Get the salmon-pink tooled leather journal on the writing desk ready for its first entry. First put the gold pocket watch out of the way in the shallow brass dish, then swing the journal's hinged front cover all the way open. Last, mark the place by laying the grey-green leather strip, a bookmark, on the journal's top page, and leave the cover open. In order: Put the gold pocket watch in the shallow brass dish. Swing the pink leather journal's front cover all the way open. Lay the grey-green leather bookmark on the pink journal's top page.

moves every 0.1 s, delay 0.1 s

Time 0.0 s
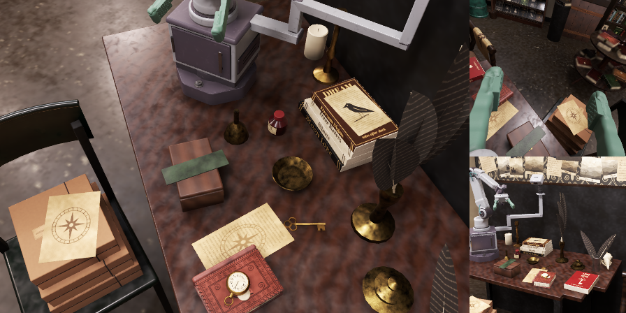C554 R477602382459538417411502545100

hold
R502506494504500501500
R505514483509500502495
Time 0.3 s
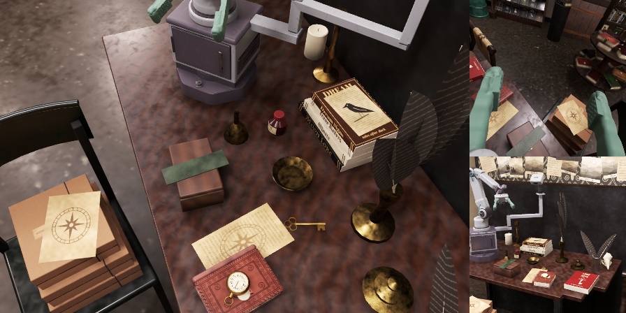C554 R477602382459539417411502545100

R508523472514500502500
R511531465518500502497
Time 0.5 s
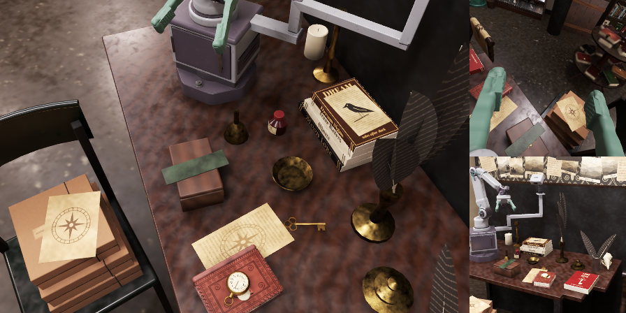C554 R479606377458545421411496545095

R513537461519500502500
R514539459519499501496
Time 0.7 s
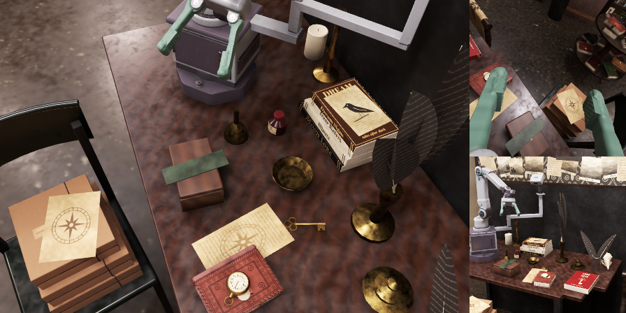C554 R481613369457555428411489544092

R513539460517498499500
R513540461515497497497
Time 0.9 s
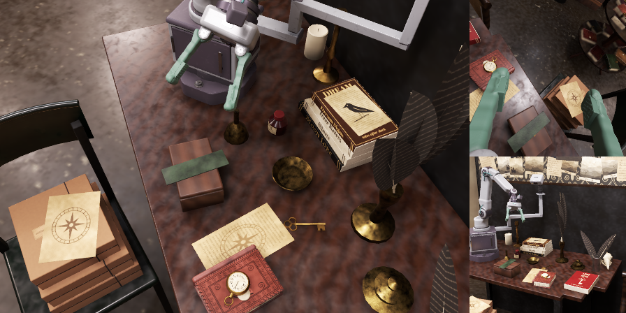C554 R484621360457564437411482542088

R513541462513496496500
R513542462512496496496
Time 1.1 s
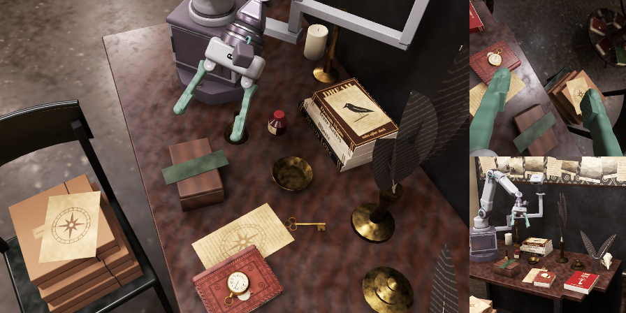C554 R487630352460572443410480538085

R513543463511495495500
R512544464510494494496
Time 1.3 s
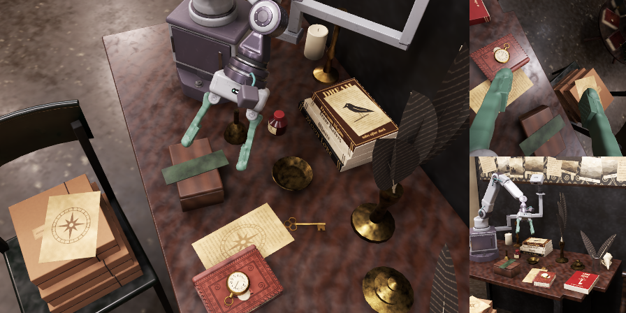C554 R489639344464578449408479534081

R512544465508494493500
R512545466506493492496
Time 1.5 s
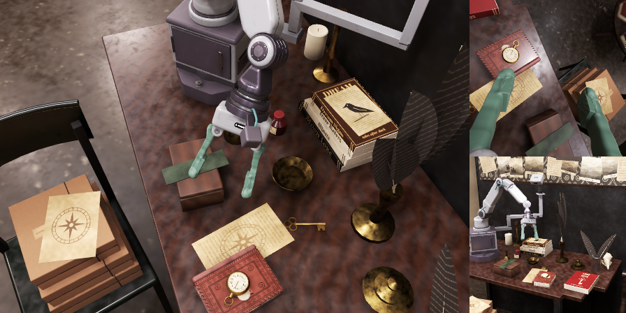C554 R492649337470583454406481528077

R511547468505493492500
R511548469504492492497
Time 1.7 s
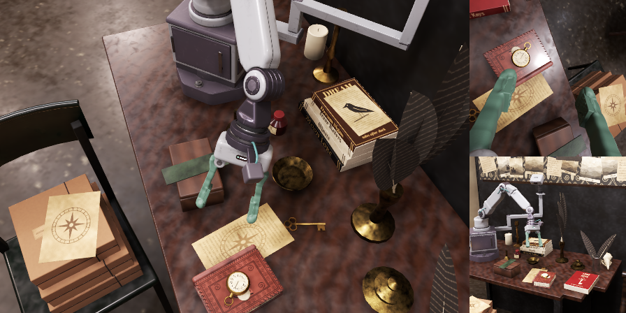C554 R494659330477587457404486523073

R510548471503492492500
R510546473501492492500
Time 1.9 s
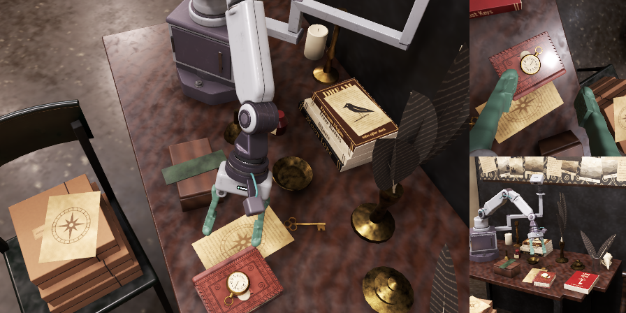C554 R496670323484590459402490517070

R508540478500493493500
R506530484499495495500
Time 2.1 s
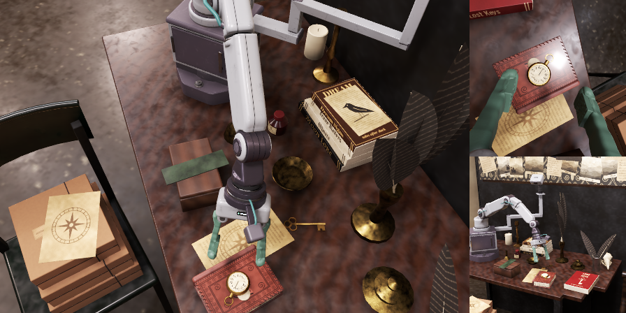C554 R498679318491591459401496512070

R503518490499497497500
R501507496499498498497
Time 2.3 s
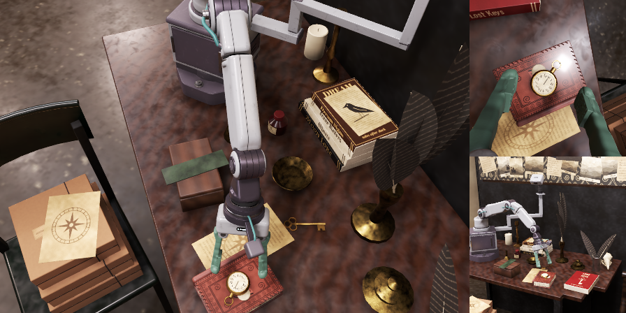C554 R500685315495591459400499509070

hold
hold
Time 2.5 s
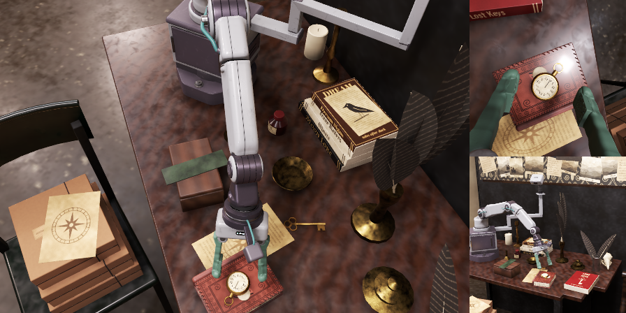C554 R500686314497591458400500508067

hold
hold
R499513499
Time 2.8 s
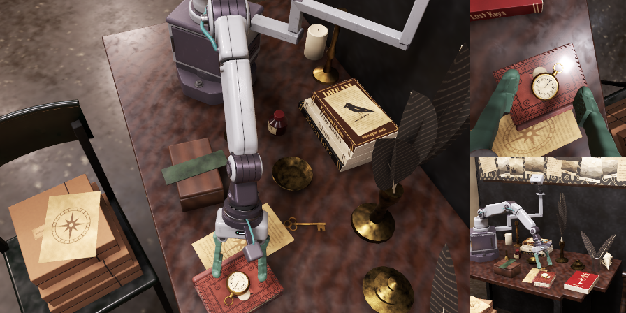C554 R500686314497591458400500507067

R498525498500500500497
R498528498
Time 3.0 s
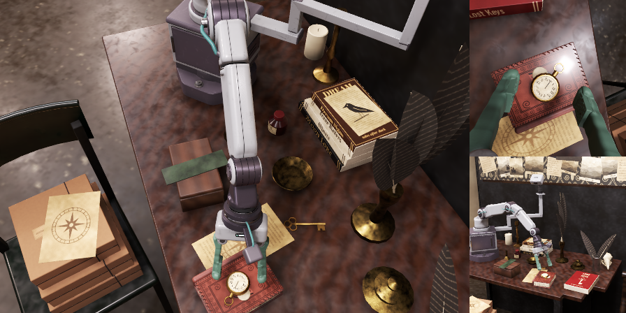C554 R499690314497591458400500507067

R499523497500500500493
R499519496
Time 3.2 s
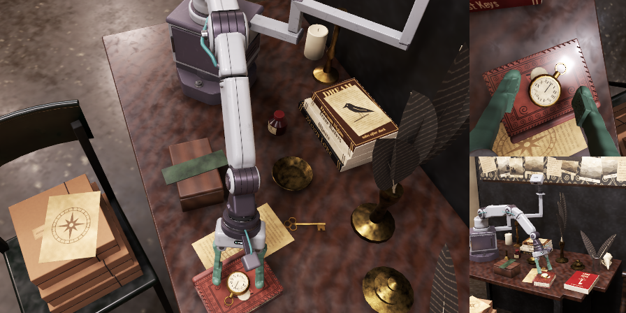C554 R499695314497591458400500507061

R499515496
R500509497
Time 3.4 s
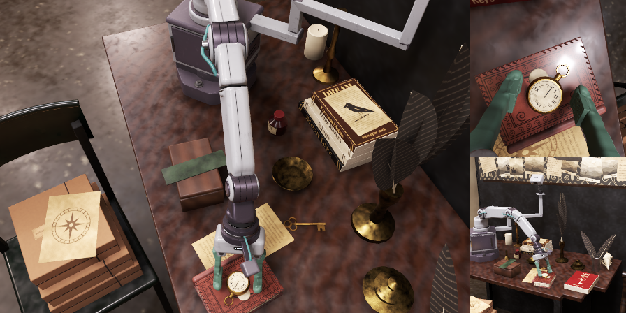C554 R499699313497591458400500507060

hold
hold
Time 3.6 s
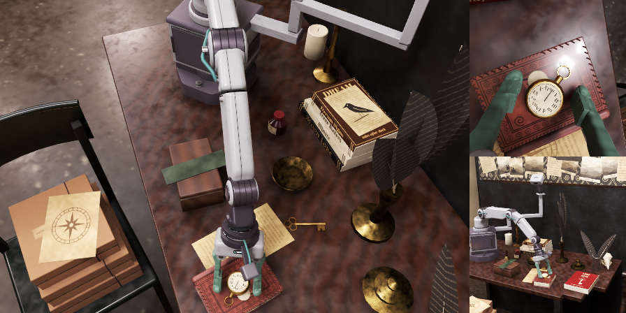C554 R499701312497591458400500508060

R500500500500500500476
R500500500
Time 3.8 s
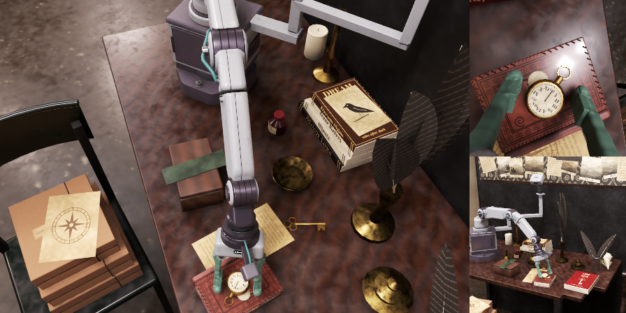C554 R499701312497591458400500507060

hold
hold
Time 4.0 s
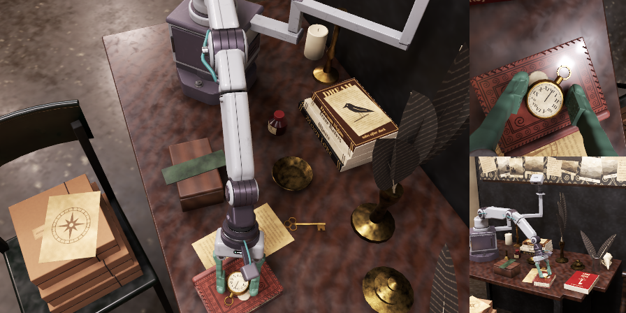C554 R499701312497591458400500508045

hold
hold
R502487505
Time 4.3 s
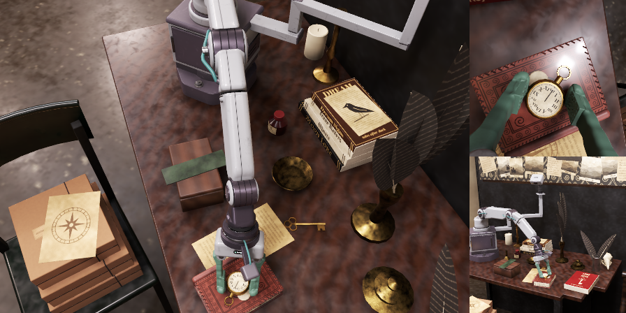C554 R499701312497591458400500508045

R505476511500499499500
R511473520500497498500
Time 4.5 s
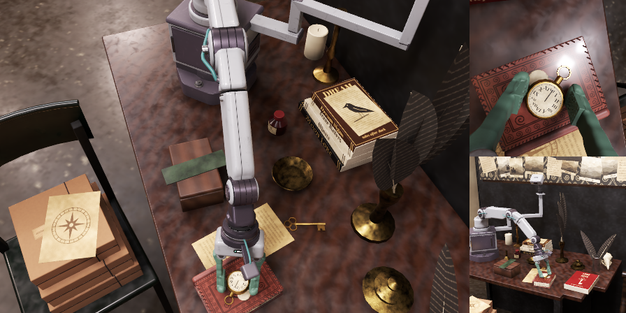C554 R499699313497591458400500508045

R515478529500496497500
R518482537500495497500
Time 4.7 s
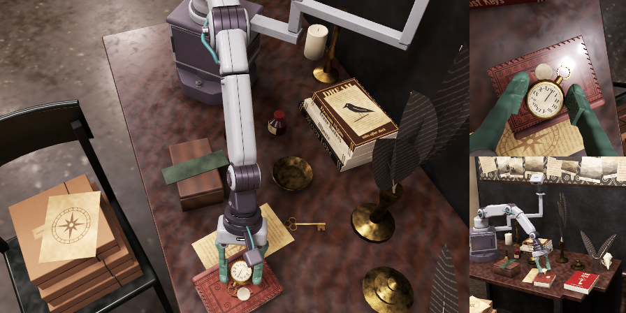C554 R501693317499591458400502505045

R521487543500495497500
R523492547500494497500
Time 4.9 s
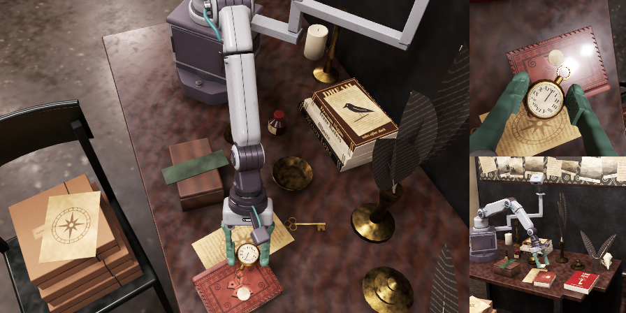C554 R505689324503590457400504502045

R524496550499493497500
R525500551499493497500
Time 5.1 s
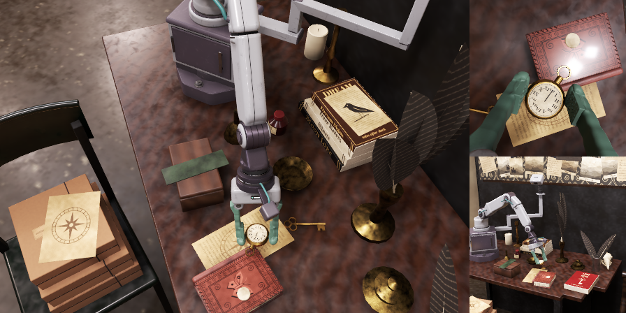C554 R510687334506590457400506498045

R526503551500493498500
R527506551500493499500
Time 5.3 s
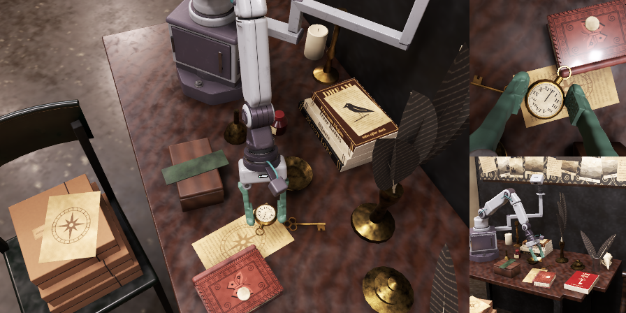C554 R515686345511589456401508492045

R526509551500492499500
R524511550501491499500
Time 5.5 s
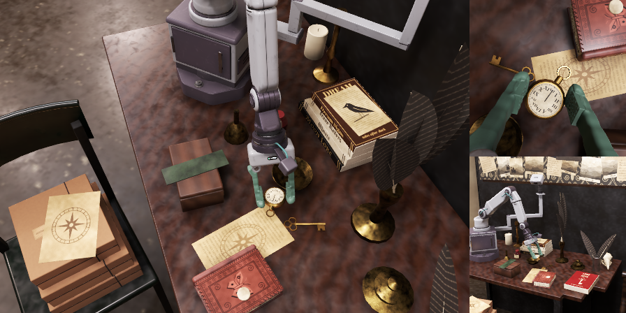C554 R520687356514589456401509487045

R523513548502491500500
R520515541502492501500
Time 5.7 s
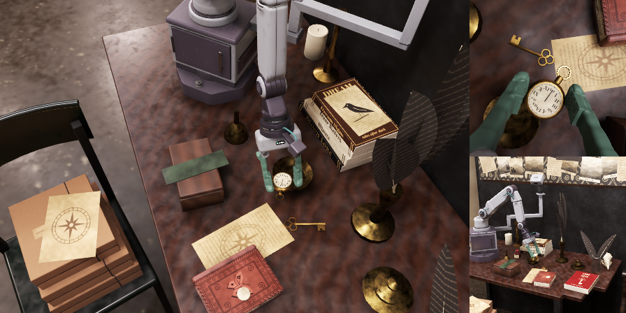C554 R525690367517589457402509481045

R515514530503493501500
R509511519503495501500
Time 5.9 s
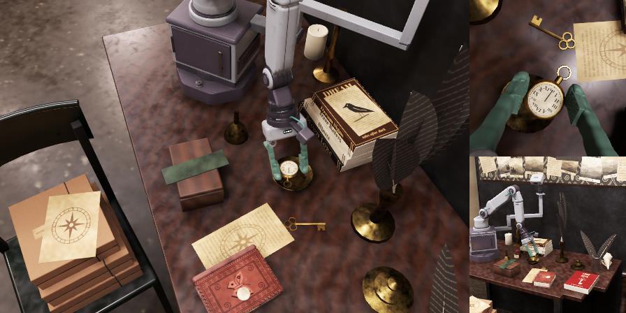C554 R530693376519589459403509475045

R504505508
hold
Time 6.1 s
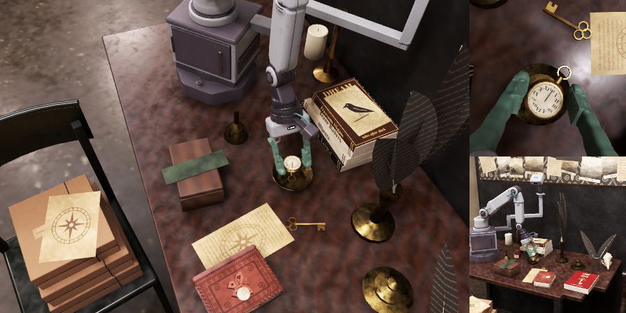C554 R532695380520590462404509472045

hold
hold
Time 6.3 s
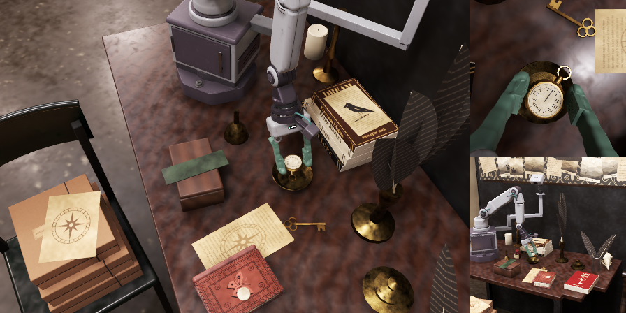C554 R532696381520591463405509471045

R501509501
R503518501
R504521501
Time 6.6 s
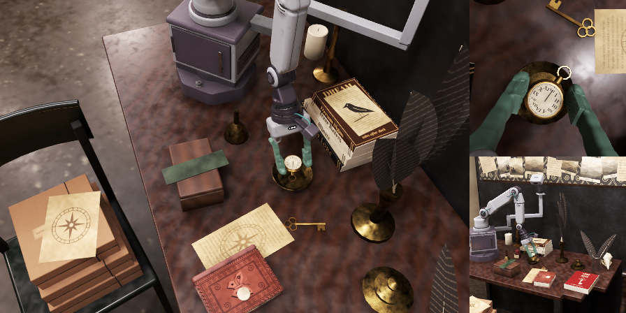C554 R532697381519591463405509471045

R504519501
R502514501
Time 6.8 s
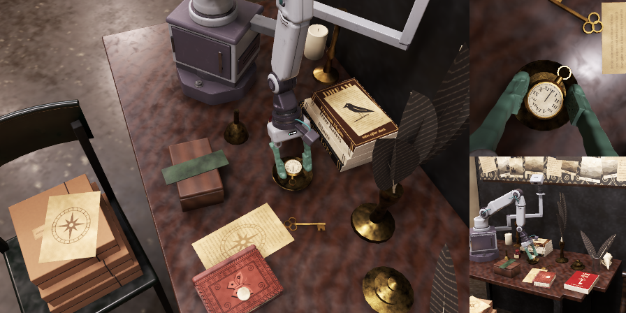C554 R533702381519591463405509472045

R501510501
R500508500
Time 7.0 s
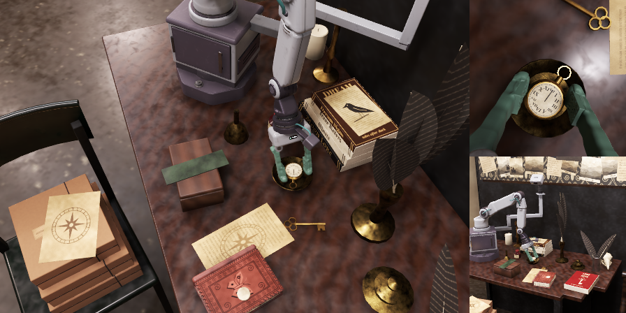C554 R534705381519591463405509472045

R500508500500500500510
R500505500500500500507
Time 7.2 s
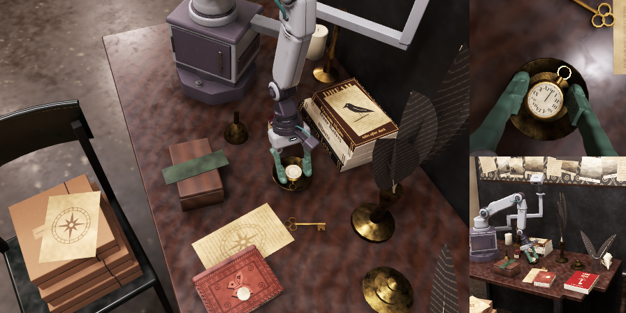C554 R534707381519591463405509472045

hold
hold
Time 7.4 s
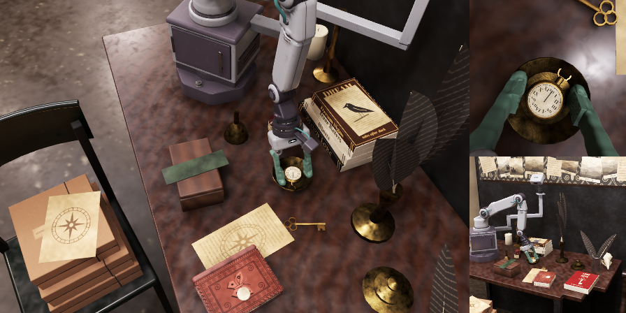C554 R534708381520591462405509472051

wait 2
R500498500500500500503
R500494500500500500503
